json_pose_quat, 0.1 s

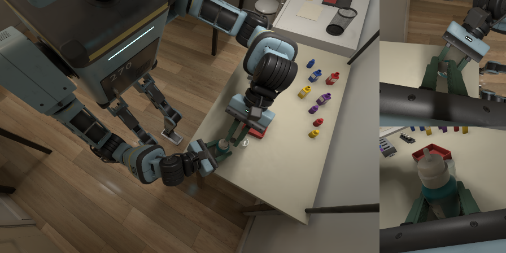R 521 5 841, 33 88 -34, 94 -35 0, 45. L 542 1 958, 2 -56 -83, -100 -3 0, 17. Base. Camera 595 -216 1442, -33 31 -89, 76 65 -6
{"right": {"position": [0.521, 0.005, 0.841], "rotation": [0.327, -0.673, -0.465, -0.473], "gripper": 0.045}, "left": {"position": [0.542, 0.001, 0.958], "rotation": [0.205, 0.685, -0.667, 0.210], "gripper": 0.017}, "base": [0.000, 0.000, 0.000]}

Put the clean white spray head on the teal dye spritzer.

{"right": {"position": [0.520, 0.005, 0.831], "rotation": [0.323, -0.677, -0.469, -0.467], "gripper": 0.034}, "left": {"position": [0.522, -0.002, 0.954], "rotation": [0.211, 0.676, -0.675, 0.205], "gripper": 0.008}}
